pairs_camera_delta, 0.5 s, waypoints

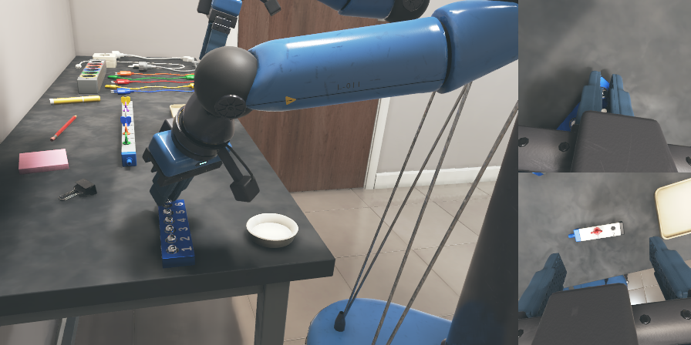R -98 -219 813, -32 88 34, -17 -41 90, 94. L -134 27 599, -46 55 70, 70 -26 66, 11. Camera 1049, 6 -91 -40

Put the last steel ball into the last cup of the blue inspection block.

R: position x=+0 y=+0 z=+0 rotation rx=+0.4 ry=-0.3 rz=-0.1 | L: position x=-1 y=+1 z=+0 rotation rx=+0.0 ry=-0.1 rz=+0.1 grip=+4
